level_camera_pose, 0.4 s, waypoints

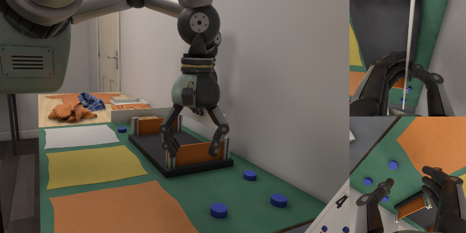R 44 185 518, 1 100 1, -99 1 16, 59, tips 0 -39 145, 23 38 147, 0 38 147, -23 38 147. L 94 189 908, -7 100 -4, 89 8 44, 0, tips 0 8 144, 23 -8 146, 0 -8 146, -23 -8 146. Base. Camera 330, 1 23 97, 100 -4 0
R511546379501600501401501516059t500500500i500500500m500500500r500500500 L523547477493600496589508544000t500500500i500500500m500500500r500500500 B500500500

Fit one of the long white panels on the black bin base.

Rm500500501 L524548476493600496589508544000t500470480i500516492m500517492r500516492
